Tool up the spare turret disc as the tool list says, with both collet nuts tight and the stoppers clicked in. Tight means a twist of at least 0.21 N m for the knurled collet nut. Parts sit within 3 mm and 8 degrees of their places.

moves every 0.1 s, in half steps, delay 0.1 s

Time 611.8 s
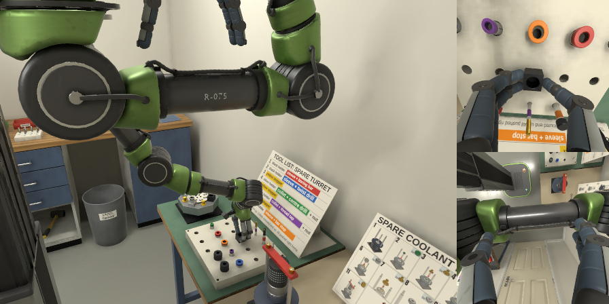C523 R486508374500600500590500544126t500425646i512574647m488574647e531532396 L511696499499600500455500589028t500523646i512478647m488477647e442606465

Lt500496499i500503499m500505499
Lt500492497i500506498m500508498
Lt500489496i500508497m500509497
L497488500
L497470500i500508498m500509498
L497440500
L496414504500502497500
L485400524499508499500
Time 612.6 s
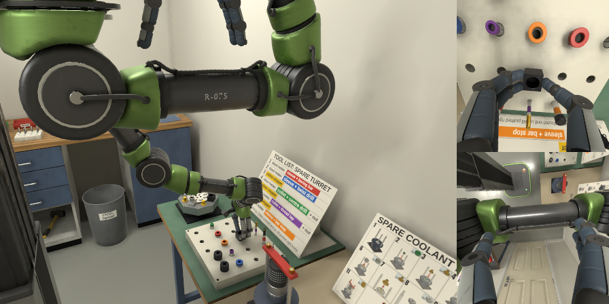C523 R486508375500600500590500544126t500425646i512574647m488574647e531532396 L511691499500600500455500589025t500521645i512479646m488479647e438608464

L471398550500514500500
L457412577500522500500
L447428596500526500500
L442446607500530500500
L439456613500532500500
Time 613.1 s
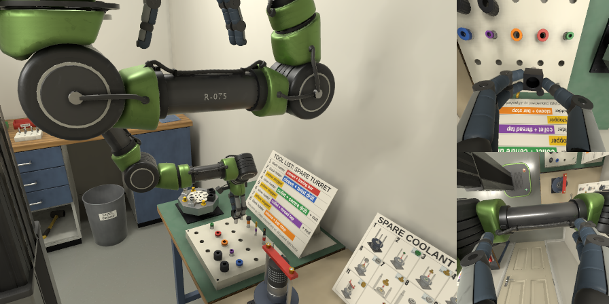C523 R486508374500600500590500544126t500425646i512574647m488574647e531532396 L505673512500600499466501594025t500521645i512479646m488479647e428612467

L436464616500532500500
L435472618500532500500
L433478619501532499500
L433484619501534499500
L433488619503534500500
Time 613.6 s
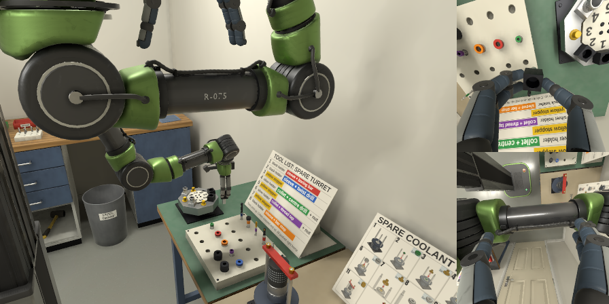C523 R486508375500600500590500544126t500425646i512574647m488574647e531532396 L492667537500600498489502599025t500521645i512479646m488479647e422613472

L433492619503532500500
L435498620503532500500
L435504620501532499500
L436514619501534499500
L436524613500532500500
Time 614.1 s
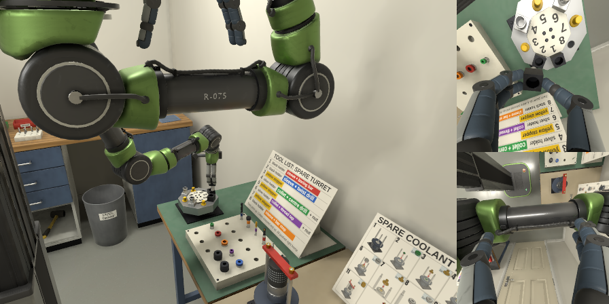C523 R486508375500600500590500544126t500425646i512574647m488574647e531532396 L478667565500600498516502599025t500521645i512479646m488479647e420611482

L442538602501528499500
L451550586501524499500
L466554556501516499500
L482548530
L492534509
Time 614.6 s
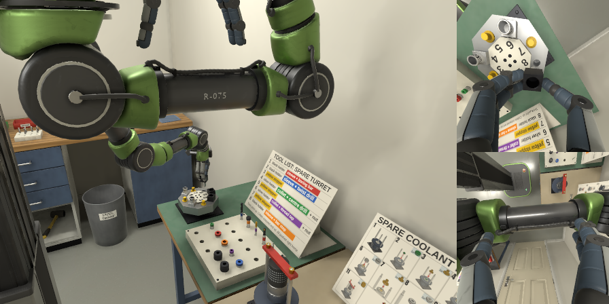C523 R486508375500600500590500544126t500425646i512574647m488574647e531532396 L469677582500600498531502595025t500521645i512479646m488479647e420607492

L499522499
hold
L500502497
hold
hold
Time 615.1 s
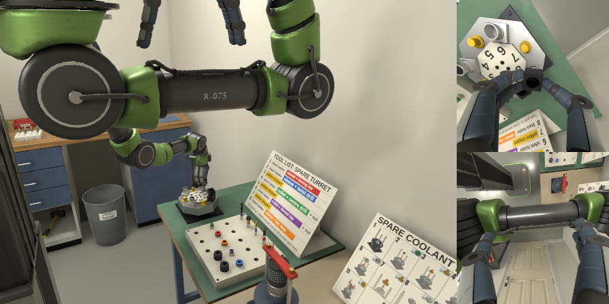C523 R486508375500600500590500544126t500425646i512574647m488574647e531532396 L469680582500600498531502595025t500521645i512479646m488479647e420607493

hold
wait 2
L500496494
L500494494
hold
hold
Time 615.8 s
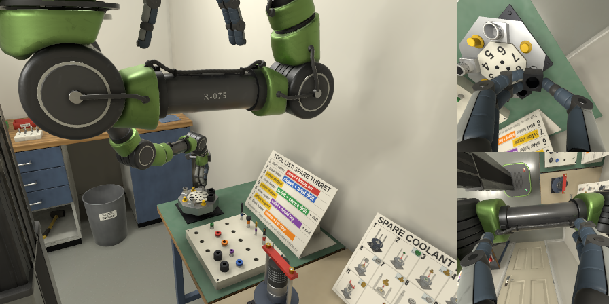C523 R486508375500600500590500544126t500425646i512574647m488574647e531532396 L469680582500600498531502595025t500521645i512479646m488479647e420607493

hold
L500498497500502500500
L500498497499504501500
L500502497
L499508499
L497520497
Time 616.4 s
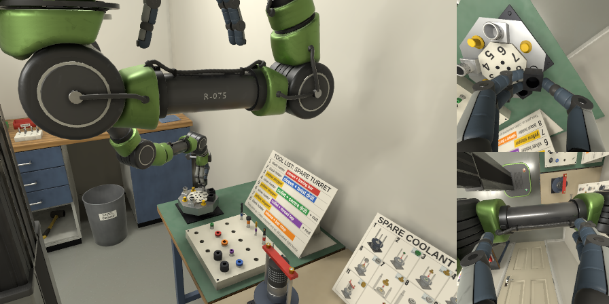C523 R486508375500600500590500544126t500425646i512574647m488574647e531532396 L469681582499600497533503594025t500521645i512479646m488479647e420606493

L499528499
L498534496
L498532496t500491498m500510497
L498524496
L500514497
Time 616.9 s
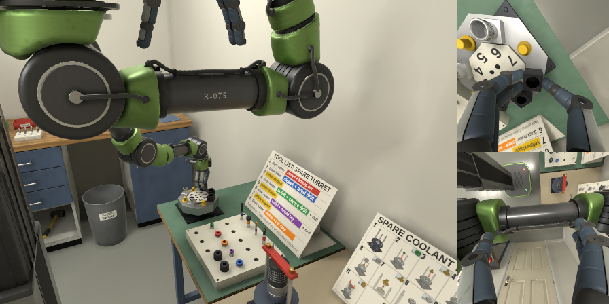C523 R486508375500600500590500544126t500425646i512574647m488574647e531532396 L469688582499600497533503594025t500522645i512479646m488479647e421605495

L499506499
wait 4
Lt500495499i500504499m500505499
Lt500501500i500501500m500501500
Lt500502500i500498500m500498500
L498500496t500503500i500497500m500497500
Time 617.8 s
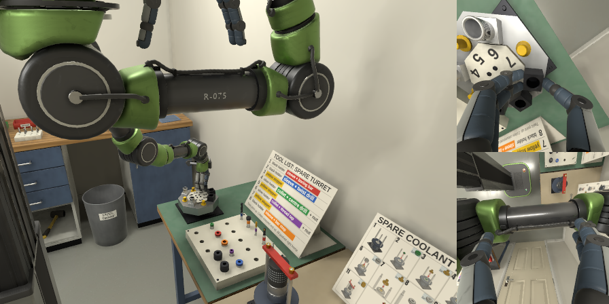C523 R486508375500600500590500544126t500425646i512574647m488574647e531532396 L469689582499600498533502594028t500524645i512478647m488478647e422605496

Lt500503500i500496500m500496500
Lt500503500
hold
Lt500501500m500498500
L499490499m500499499
L499478499
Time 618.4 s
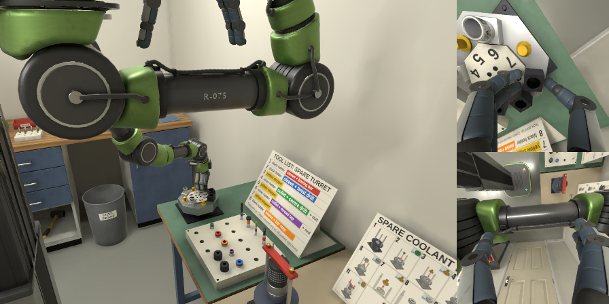C523 R486508375500600500590500544126t500425646i512574647m488574647e531532396 L469689581499600498533503594035t500527645i512475647m488474647e421605495

L504460484t500498500i500502500m500503499
L513444457t500495499i500505499m500506499
L525442424t500498500i500502500m500501500
L534450395
L541464376i500499500m500498500
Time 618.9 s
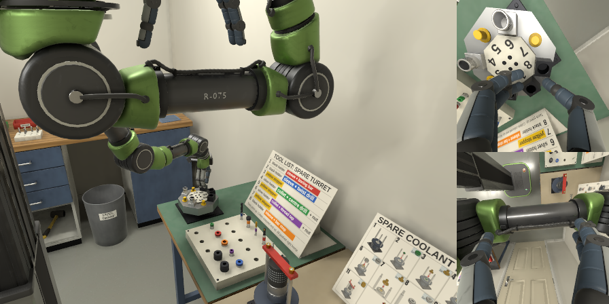C523 R486508375500600500590500544126t500425646i512574647m488574647e531532396 L472680572499600498533502594030t500524645i512477647m488477646e418610486

L545478366i500499500
L546488365500498500500t500501500
L546494365
L546500365
L546502365
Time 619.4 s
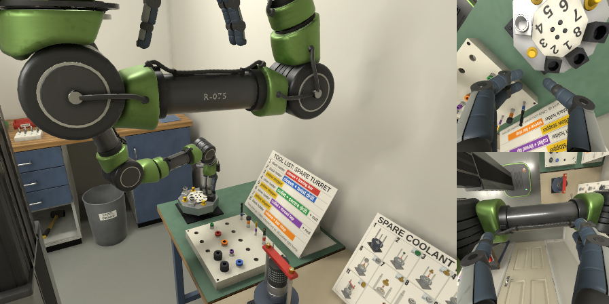C523 R486508375500600500590500544126t500425646i512574647m488574647e531532396 L482677544499600499532502595032t500525645i512476647m488476646e413615469

L546506365
L546508365
L545512366
L545514366501500499500
L545516366
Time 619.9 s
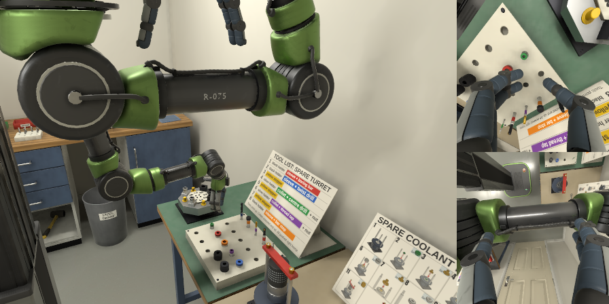C523 R486508375500600500590500544126t500425646i512574647m488574647e531532396 L491679516499600499532501595032t500525645i512476647m488476646e409617461

L545518366
L545522366
L545524366
L546528367
L545530369
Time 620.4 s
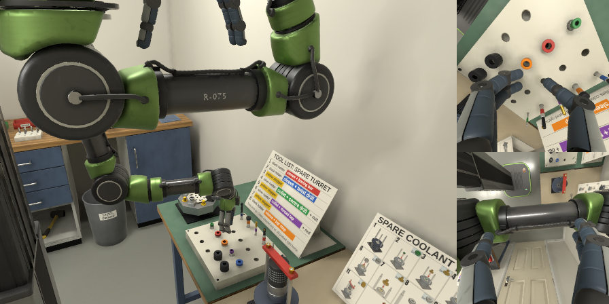C523 R486508375500600500590500544126t500425646i512574647m488574647e531532396 L501684489500600500532500595032t500525645i512476647m488476646e411617457

L542538375
L538544382
L530548405
L520548436
L509542467499498499500
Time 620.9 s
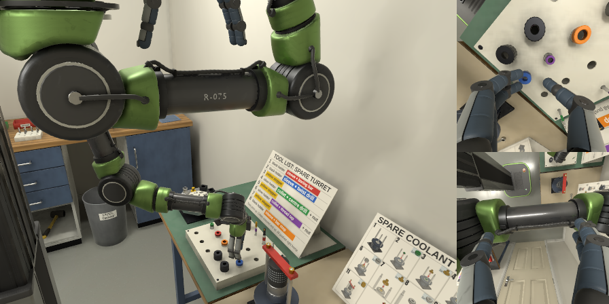C523 R486508374500600500590500544126t500425646i512574647m488574647e531532396 L509693466500600500532500595032t500525645i512476647m488476646e419615453

L503532489
L500518497
hold
hold
hold
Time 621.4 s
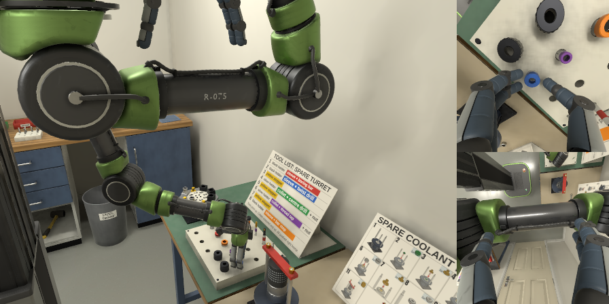C523 R486508374500600500590500544126t500425646i512574647m488574647e531532396 L509697464500600499531501595032t500525645i512476647m488476646e421615453

hold
hold
L496500502
L497500503
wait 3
L497502500t500496500i500504500m500503500
L496504502t500495500i500505500m500504500
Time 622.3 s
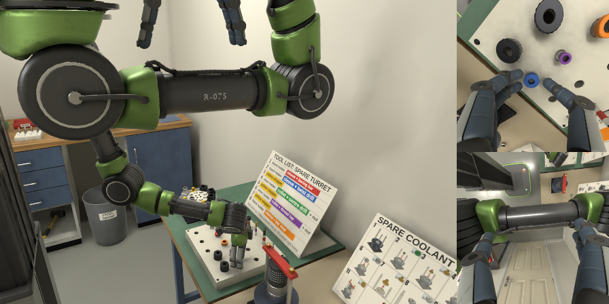C523 R486508374500600500590500544126t500425646i512574647m488574647e531532396 L509697465500600499531501595031t500525645i512477647m488476646e421615453

hold
Lt500495500i500505500m500504500
Lt500495500i500505500m500504500
Li500505500m500504500
Lt500501500i500500499m500504500
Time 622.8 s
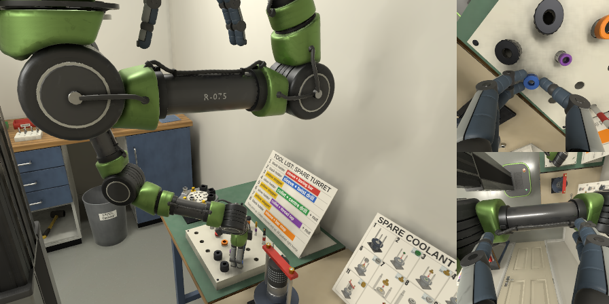C523 R486508374500600500590500544126t500425646i512574647m488574647e531532396 L509698465500600499531501595019t500518646i512483647m488481646e421615453

Lt500498499i500502499m500501500
Lt500494498i500505498m500503499
L499496499i500505499
L499486499t500495498i500504499m500502499
L497470503t500496499
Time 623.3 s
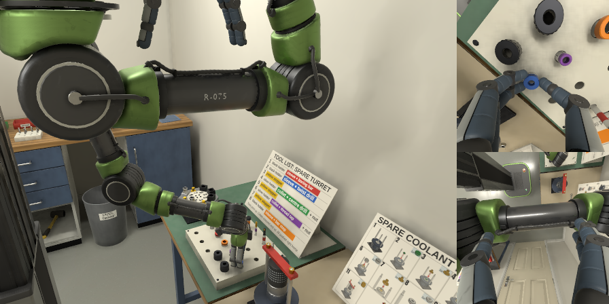C523 R486508374500600500590500544126t500425646i512574647m488574647e531532396 L509698465500600499531501595018t500518645i512483647m488481647e421615453

L491446521m500503499
L484426546
L474422580t500495499m500504499
L464430604t500495498i500505499
L459446624t500494498m500505499
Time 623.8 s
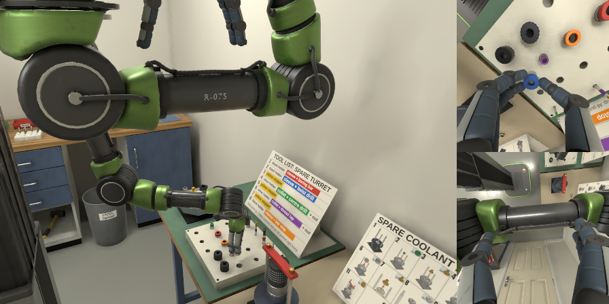C523 R486508374500600500590500544126t500425646i512574647m488574647e531532396 L506685476500600499531501595018t500518645i512483647m488481646e414616455

L456456630499500501500
L455466634m500505498
L455470634
L457476635501500501500
L455478637
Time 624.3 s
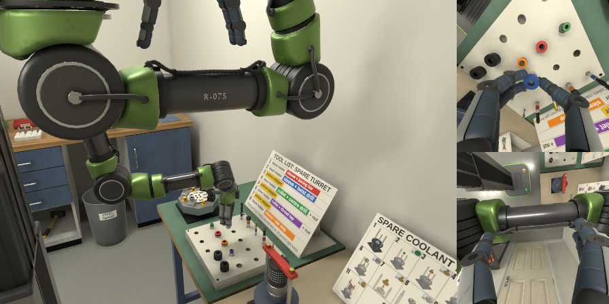C523 R486508375500600500590500544126t500425646i512574647m488574647e531532396 L497677503499600498531502595018t500517645i512483647m488482646e410617459

L455482637
L455484637500500500500
L455488637
L455490637
L454494638501500501500
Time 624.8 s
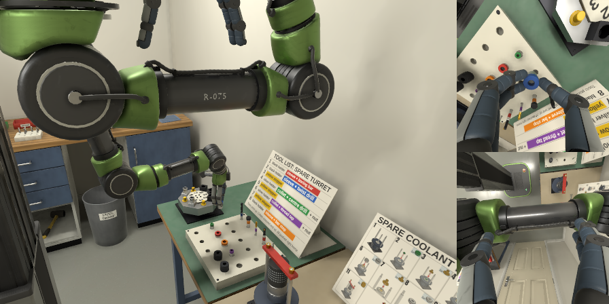C523 R486508375500600500590500544126t500425646i512574647m488574647e531532396 L489675532499600497531503595018t500517645i512483647m488482646e413616466

L454498635
L456504630501500501500
L460508617
L470516587500500500500
L480520556
